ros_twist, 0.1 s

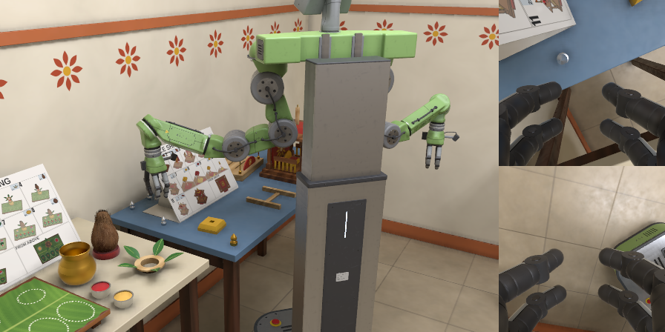R 182 -564 160, 0 0 -100, -84 54 0, 30, tips 19 -23 147, 18 23 147, -18 23 146, -18 -23 146. L 199 572 152, 2 -6 -100, -95 -30 0, 34, tips 19 25 147, 18 -26 147, -18 -25 147, -18 25 147. Base. Camera -1577 726 895, 90 -26 -34, -27 -96 0

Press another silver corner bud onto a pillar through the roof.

right_twist: {linear: {x: 0.000, y: 0.000, z: 0.000}, angular: {x: 0.00, y: 0.00, z: 0.00}}
right_gripper: {position: 0.030}
right_thumb: {thumb_x: 0.000, thumb_y: 0.000, thumb_z: 0.000}
right_index: {index_x: 0.000, index_y: 0.000, index_z: 0.000}
right_middle: {middle_x: 0.000, middle_y: 0.000, middle_z: 0.000}
right_ring: {ring_x: 0.000, ring_y: 0.000, ring_z: 0.000}
left_twist: {linear: {x: 0.060, y: 0.014, z: -0.170}, angular: {x: -0.12, y: 0.01, z: 0.16}}
left_gripper: {position: 0.034}
left_thumb: {thumb_x: 0.000, thumb_y: 0.000, thumb_z: 0.000}
left_index: {index_x: 0.000, index_y: 0.000, index_z: 0.000}
left_middle: {middle_x: 0.000, middle_y: 0.000, middle_z: 0.000}
left_ring: {ring_x: 0.000, ring_y: 0.000, ring_z: 0.000}
cmd_vel: {linear: {x: 0.000, y: 0.000}, angular: {z: 0.00}}
